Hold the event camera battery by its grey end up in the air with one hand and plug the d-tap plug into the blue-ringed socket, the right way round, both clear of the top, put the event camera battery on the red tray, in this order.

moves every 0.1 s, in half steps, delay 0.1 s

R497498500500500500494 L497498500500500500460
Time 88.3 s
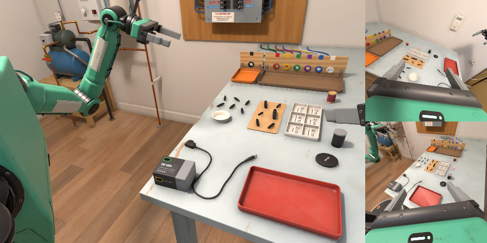C532 R561551332493551586599493512110e514587239 L487553459590535473475492404110e386611481

R482510510500494500500 L498512493500494503460
R457532528499482499500 L501530482500486506460
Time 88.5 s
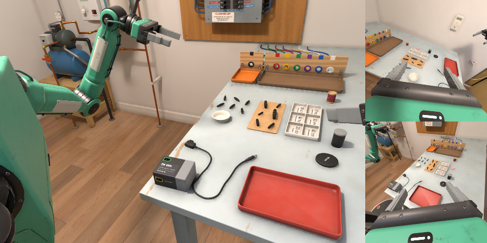C532 R561551332493551586599493512104e514587239 L487553459590536474475492403089e386611481

R440548542497474500500 L501544473499480507468
R432554548497470500500 L501550470499478507500
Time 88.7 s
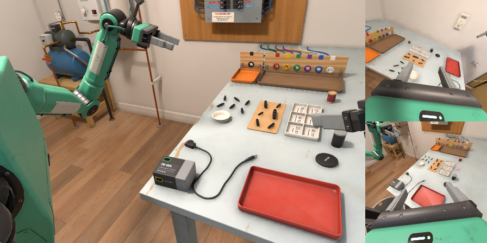C532 R555556336486551585598493520104e514589240 L487558457590538480481491402058e385612480

R426558551497468500500 L502552469499478510500
R426560551497466500500 L499550469499476510500
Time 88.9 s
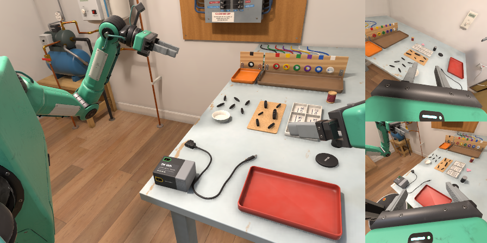C532 R548562342477552582595493531104e514593242 L488564454590541487490490401046e384614479

R426560551496466502500 L499548472500478508500
R423560551496466502500 L501546473500480508500
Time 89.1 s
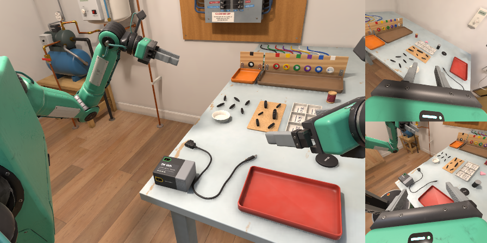C532 R540569348466553578590494543104e514596246 L488569450590544495499490401046e384616477

R423560551497466500500 L500530480499486507500
R425560550497468500500 L498512490
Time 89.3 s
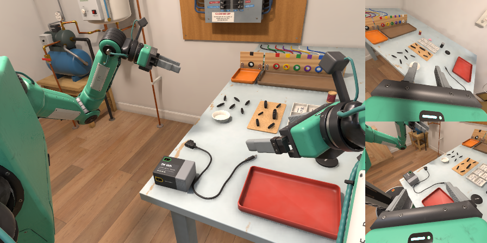C532 R532576354457554572584495554104e514600250 L488574448589546501506490401046e385618476

R425560550497468500500 L497502497500498500500
R425560550497466500500 L497498500
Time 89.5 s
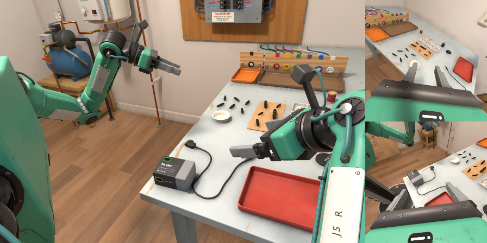C532 R524583359448555565577496564104e514604255 L488575447588547502508490401046e386619475

R428560550497466500500
R428560550497466500500
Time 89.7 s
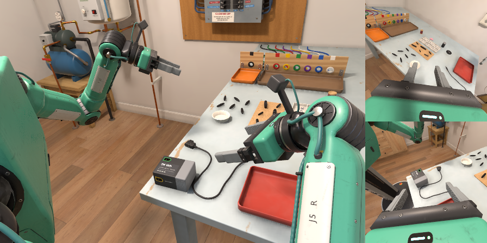C532 R516589365440556558568497574104e514608261 L488575447588547503508490401046e386619475

R429560548497468500500
R433558544497470500500
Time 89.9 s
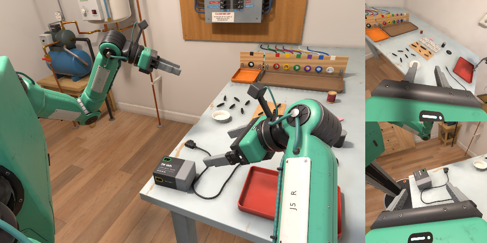C532 R508596371433556549558498582104e514611267 L488575447588547503508490401046e386619475

R441558538497474500500
R447558532497478500500
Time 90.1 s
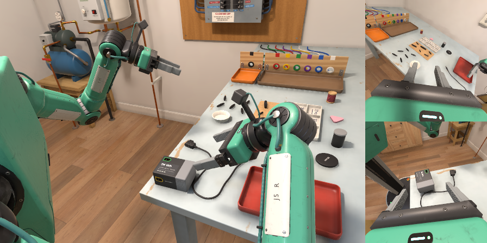C532 R502603375428557540548499588104e513614274 L488575447588547503508490401046e386619475

R460556522497486500500
R475554512500494500500
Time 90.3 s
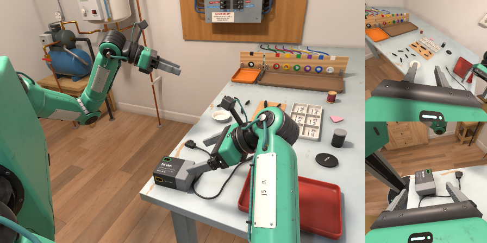C532 R496609379425557534541500591104e512617278 L488575448588547502508490401046e386619475

R487538505e485522505
R494516500
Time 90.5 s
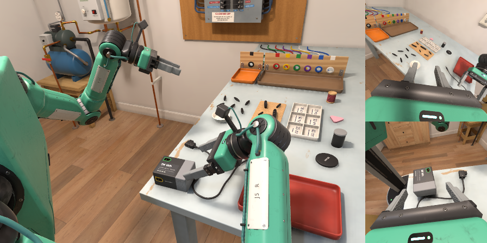C532 R494615380425557533540500592104e510619279 L488575448588547502508490401046e386619475

hold
hold
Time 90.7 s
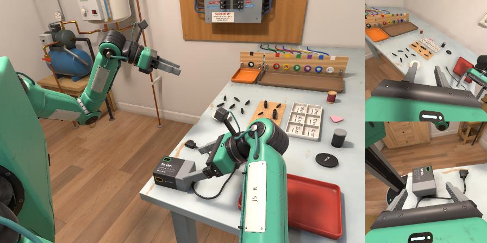C532 R494616380425557533540500592104e509621280 L488575447588547502508490401046e386619475

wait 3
L498496496
hold
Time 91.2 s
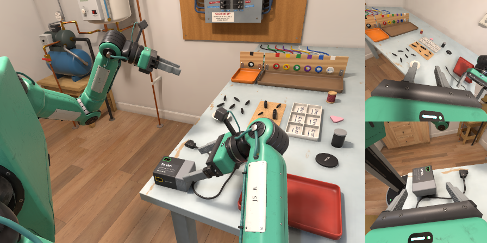C532 R494616380425557533540500591104e509621280 L488575448588547502508490401046e386619475

hold
R497500497
R486510498
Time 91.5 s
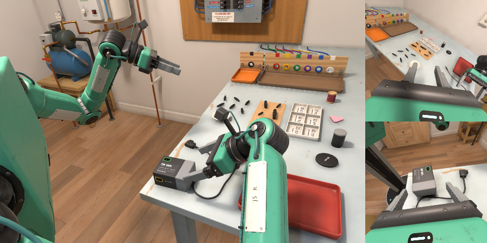C532 R494616380425557533540500591104e509621280 L488575447588547502508490401046e386619475

R474524498
R470532499499498499500
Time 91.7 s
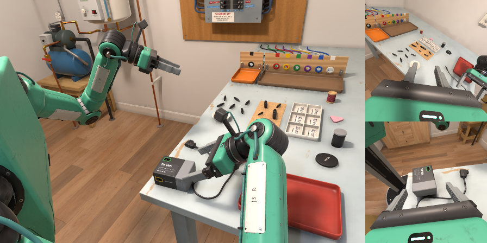C532 R493617380425557533540500591104e508621279 L488575447588547502508490401046e386619475

R473532502
R476530505
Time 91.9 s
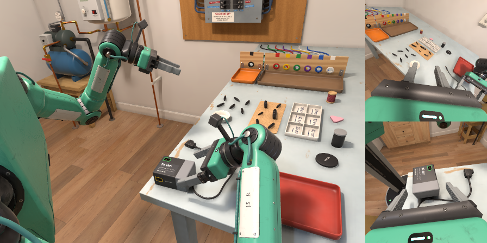C532 R490621380425558533540500592104e507623278 L488574447588547502508490401046e386619475

R479530505500500500488
R480528506
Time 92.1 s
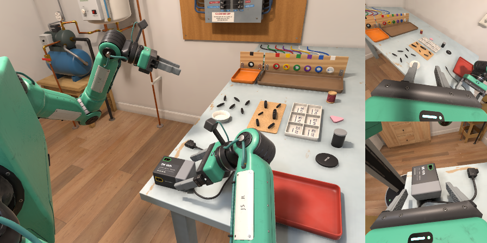C532 R487624381425558532540500592104e505625278 L488574447588547502508490401046e386619475

R483524506
R490514502
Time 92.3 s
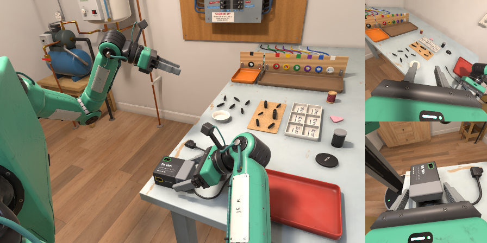C532 R485627382425558532540500592092e504626278 L488574447588547502508490401046e386619475

hold
hold
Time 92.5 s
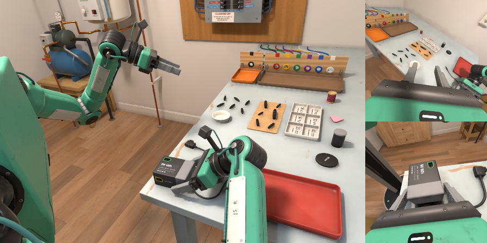C532 R484629382425558532540500592092e503627278 L488574447588547502508490401046e386619475

R499498499500500500460
R499498499500500500460
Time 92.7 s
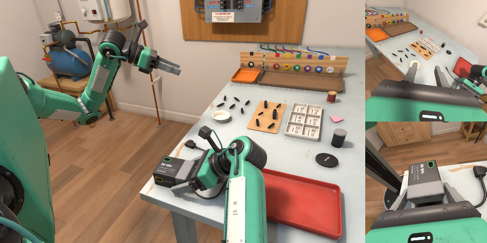C532 R484629382425558532540500592092e503627278 L488574447588547502508490401046e386619475

R499498499500500500460
R499498499500500500460
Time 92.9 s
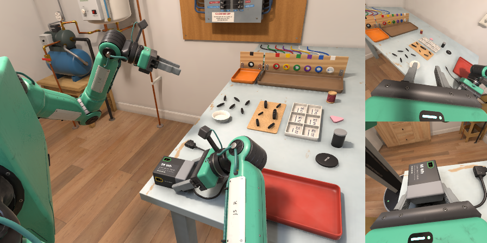C532 R484629382425558532540500592075e503627278 L488574447588547502508490401046e386619475

R499498499500500500490
R499498499500500500490
R499498499500500500490
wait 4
R499474499 L498518484499490504500
R503450497503500500500 L499538469499480507500
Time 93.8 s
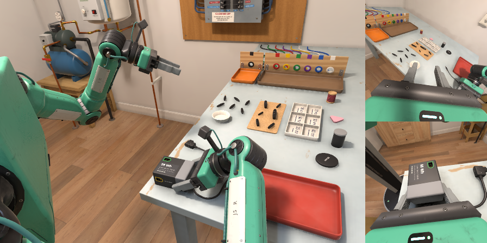C532 R484629382425558532540500592075e503627278 L488574447588547502508490401046e386619475

R517434497510502498500 L499548458500474511500
R532432492518506498500 L499552455499470513500
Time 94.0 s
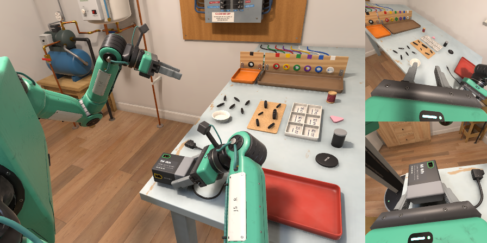C532 R484625382425558532540500592075e505626279 L488579444587549508516489402046e389621473

R548440490527508498500 L499554455499468513500e545508479
R558456489531510496500 L497556453499470513500e541490495
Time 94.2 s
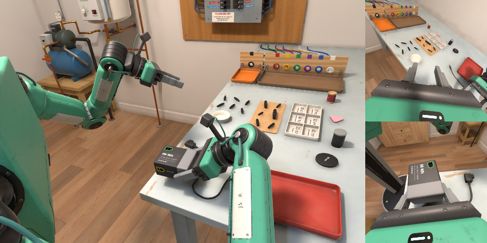C532 R488618381427557537541494591075e506624278 L488585440583553518527490404046e394623470

R562462487534510496500 L497556453499470513500e547480500
R562462487534510496500 L497556453499468513500e557462510
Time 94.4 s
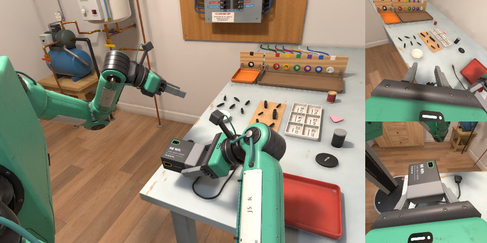C532 R494613380429553546544483588075e506623275 L488591435578557527538491408046e398622469

R561462489534510496500 L497556451499468513500e564438523
R558464489532510495500 L496556452499470513500e570430520
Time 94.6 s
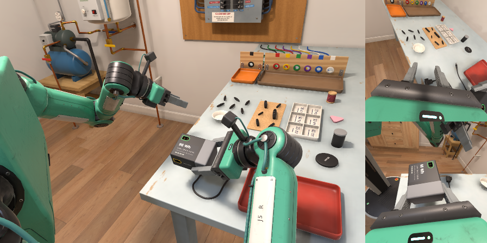C532 R501609379432548555547471583075e505624271 L488597430571561536550492414046e404619470

R549468489527508495500 L496550458497474511500e570424517
R539474491523506497500 L496542463497480511500e570390528
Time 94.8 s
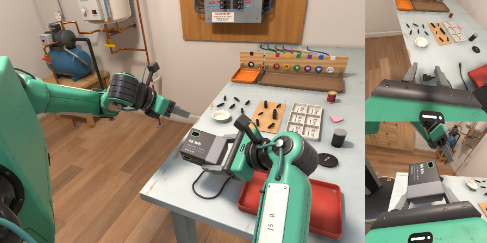C532 R508606378435543563549460578075e504624269 L488604425564563544560495420046e412611472

R535474492521506498500 L495540470499482510500e570374525
R538472492521506498500 L497548475497480509500e564404503
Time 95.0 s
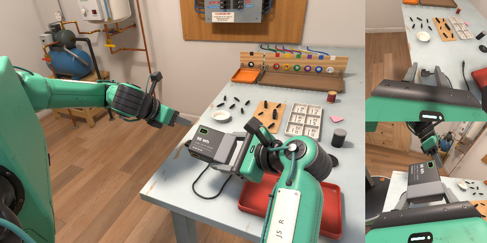C532 R512603377437538568550453573075e504625268 L488609421558566548566497425046e420600475

R541472492523506497500 L498558476497480509500e555444486
R527480495516504498500 L501558487497488506500e532466489
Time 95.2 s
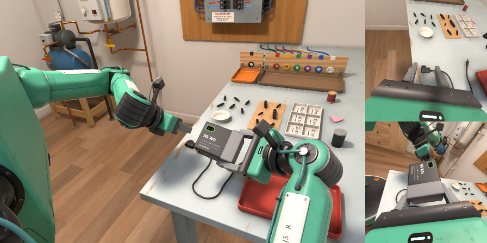C532 R517600376439533572551447568075e503625268 L488614419552567553572498431046e427589475

R507492498507502501500 L501552499e511478497
L500532503499500501500e501490501
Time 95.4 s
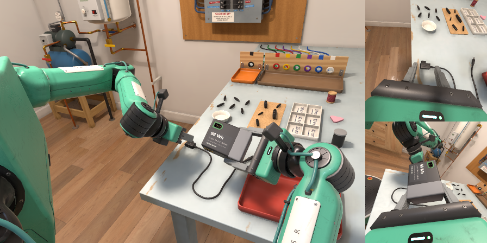C532 R521599375441529575551442563075e503625268 L488621417547569555576500435046e431585474

Le500496500
hold
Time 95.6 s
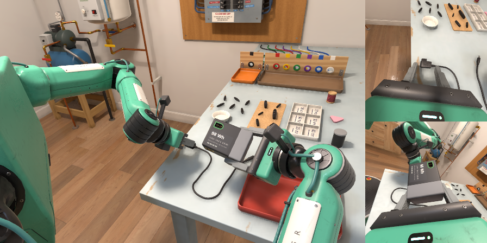C532 R520599375441529575552442563075e502626268 L489625418547569555576500435046e431583474

hold
hold
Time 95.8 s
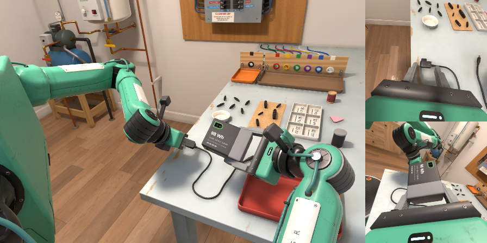C532 R520598375441529575552442563075e502626268 L489625418547569555576500435046e431583474

hold
R497494500
R496494502501500501500 L496498502
hold
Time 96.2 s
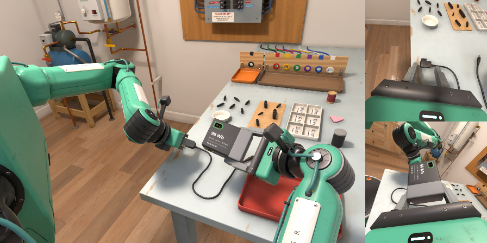C532 R520598375441529575552442563075e502626268 L489625418547569555576500435046e431583474

hold
hold
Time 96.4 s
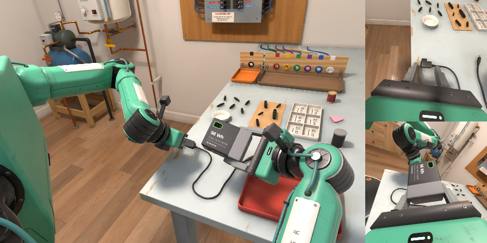C532 R520598375441528575552442563075e502626268 L488625418547569555576500435046e431583474

L500512500500498500500e506490500
L501526501e510478501
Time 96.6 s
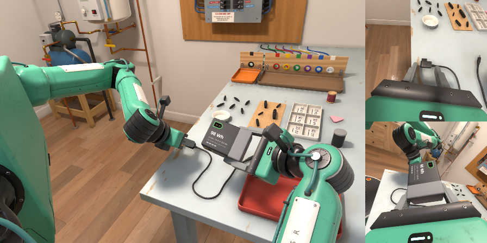C532 R520598375441528575552442563075e502626268 L488625418547569555576500435046e431583474

L503526506e507480501
L502516507e503482503
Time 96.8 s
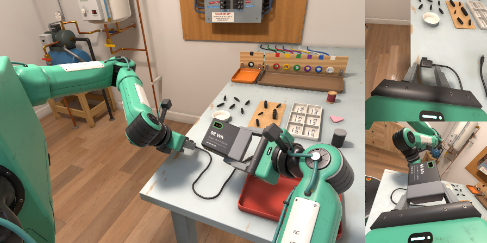C532 R520598375441528575552442563075e502626268 L489628418546569555576500436046e432581474

L504508510e500480506
L506502511e500478506
